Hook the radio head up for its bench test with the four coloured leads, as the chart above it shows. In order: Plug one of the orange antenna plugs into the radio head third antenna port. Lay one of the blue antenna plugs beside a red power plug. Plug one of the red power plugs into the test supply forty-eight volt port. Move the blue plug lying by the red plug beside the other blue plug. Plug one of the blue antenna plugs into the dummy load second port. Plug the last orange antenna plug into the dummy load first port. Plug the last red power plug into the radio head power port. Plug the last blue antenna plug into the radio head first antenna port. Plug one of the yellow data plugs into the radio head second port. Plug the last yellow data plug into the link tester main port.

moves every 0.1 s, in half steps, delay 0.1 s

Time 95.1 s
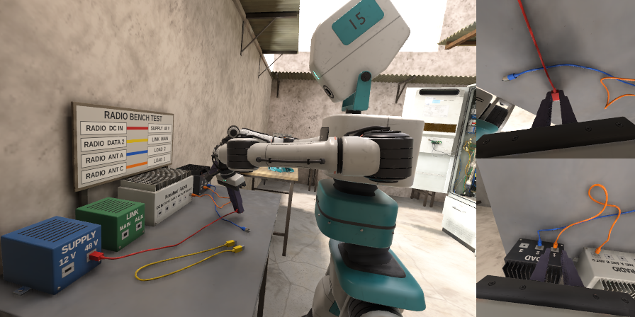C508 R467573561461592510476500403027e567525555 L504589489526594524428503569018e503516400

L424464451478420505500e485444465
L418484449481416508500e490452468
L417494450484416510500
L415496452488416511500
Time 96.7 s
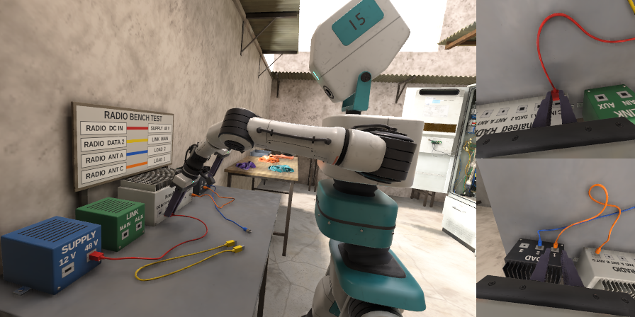C508 R467573561461592510476500403027e567525555 L440590462459591510476500403018e500505392

hold
hold
hold
L494500501
L487502503
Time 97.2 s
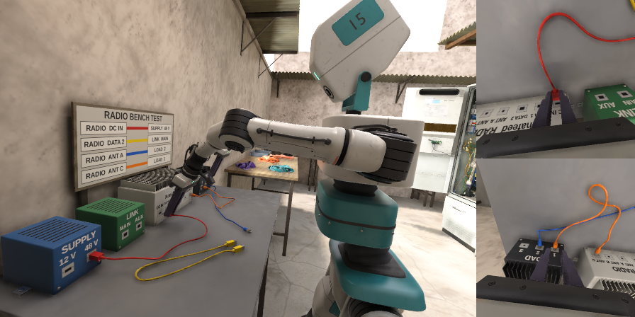C508 R467573561461592510476500403027e567525555 L440589462459591510476500403018e500505392

L486502504
L487500503
L489500501
L487500503
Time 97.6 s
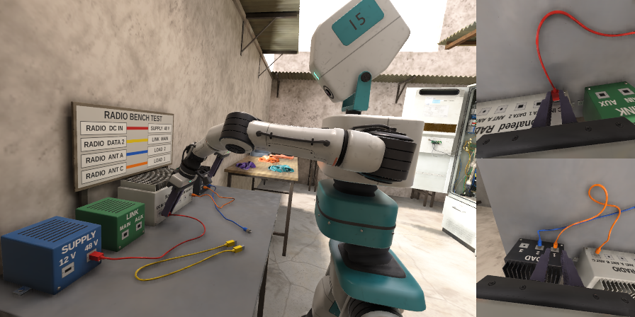C508 R467573561461592510476500403027e567525555 L437590463459591510476500403018e501507394

L485500503
L482500506
L479500506
L477500507
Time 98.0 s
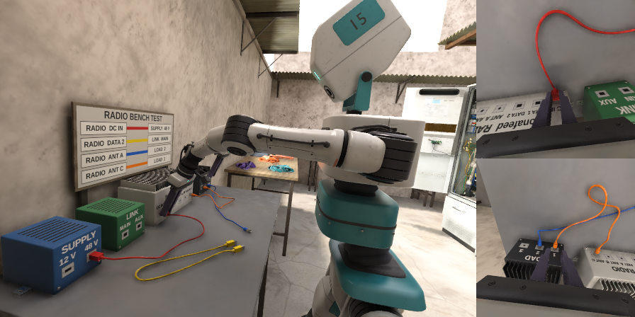C508 R467573561461592510476500403027e567525555 L436590463461591509476499403018e502508396

L474500507
L472500509
hold
hold
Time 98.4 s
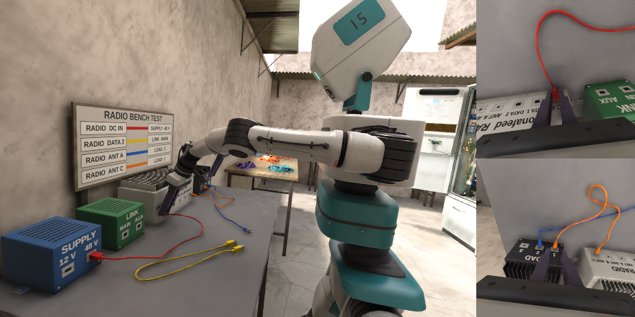C508 R468572561461591510476500403027e567525555 L435590463461592509477499403018e502510398

L477500507
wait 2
L482500506
L489500504
L496500502
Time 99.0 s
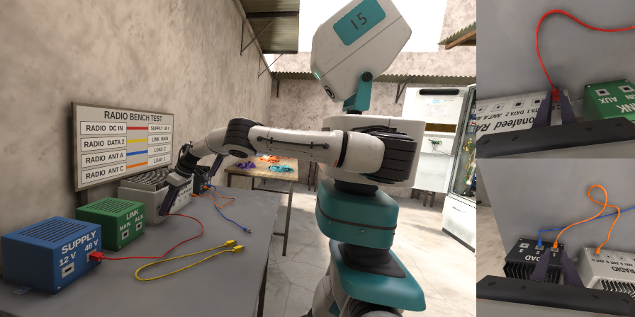C508 R467573561461592510476500403027e567525555 L435590463461591509477499403018e502509397

L502500501e498484490
L503500503
hold
hold
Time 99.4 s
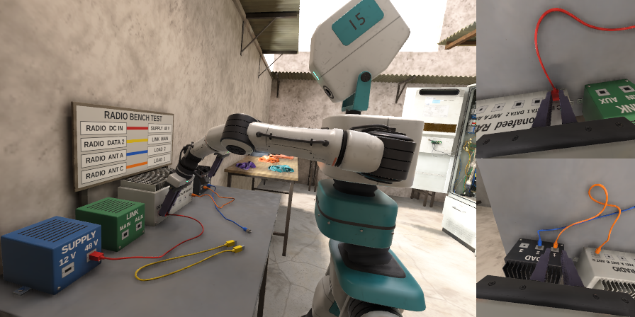C508 R467573561461592510476500403027e567525555 L435590463459591510476500403018e501507396

L504500501501500498513
hold
hold
hold
R508502484504488495500 L504488498
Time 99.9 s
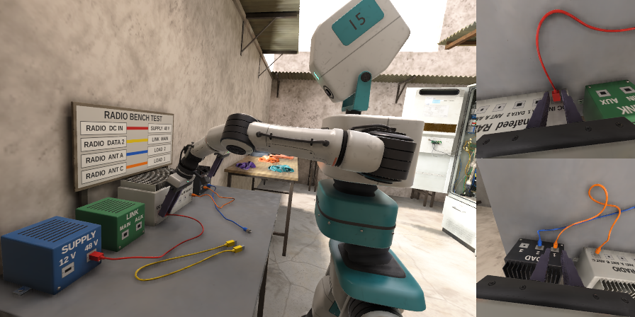C508 R467573561461592510476500403027e567525555 L436590464459591510476500403031e501507395

R521504455507468488500 L513468497
R535506428511448483500 L515454484
R543508409512434479500 L512456463
R547510401509428476500 L500474446
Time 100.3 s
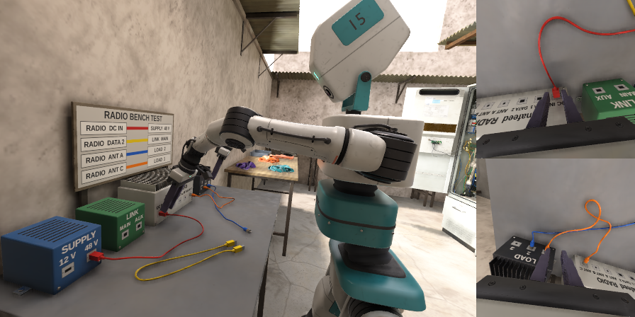C508 R473574549468595505505507400027e567525555 L438582461459591510476500403031e500500389

R548510400508426478500 L484500438
R548512400505426478500 L475516441e493500458
R548510400501426480500 L480518455
R548510400498424483500 L489510473
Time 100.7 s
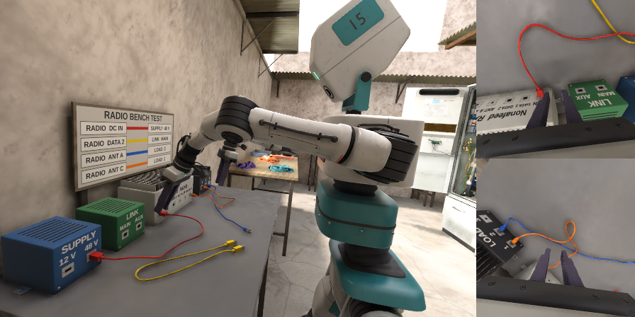C508 R483576527484599497560507420027e563526553 L435582448459591510476501403031e498499379

R548510400495424483500e473498483 L496506489
R548510400491426485500e475504483
R548508400489426488500e474512479 L500500500
R548510400486424489500e472516475
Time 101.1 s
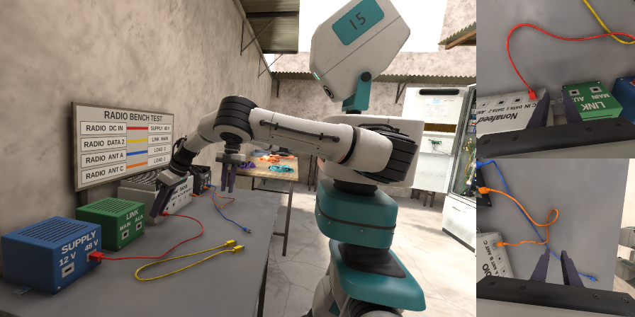C508 R494579505500599488594496466027e558527549 L434584446460591510476500403031e498499378

R548510400484424492500e469514472
R548512400481426492500
R548512403478428495500
R547516404474428497500
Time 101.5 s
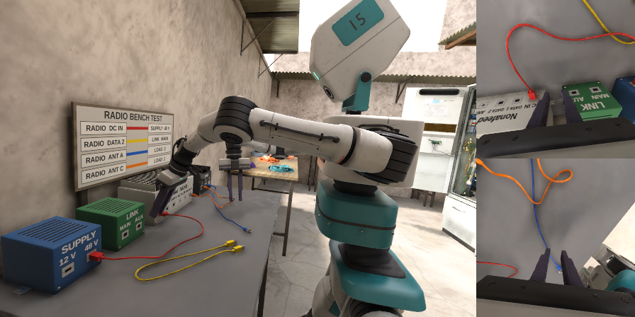C508 R505581482516597480596490525027e551531542 L434583446459591510476500403031e498499378

R547522404471428497500
R538530418474440497500
R524536445482460500500
R513528472489478501500
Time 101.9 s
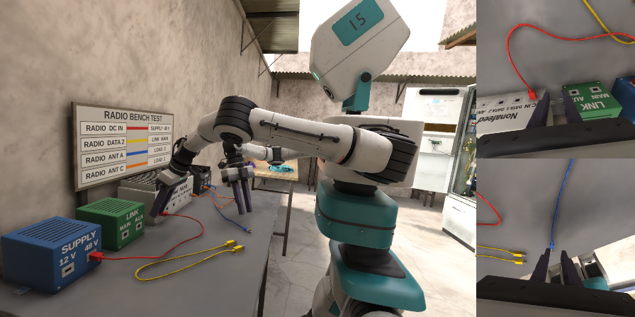C508 R514587463529592473573497569027e546538534 L434583446459591510476500403031e498499378

R506512489
R501502498
hold
hold
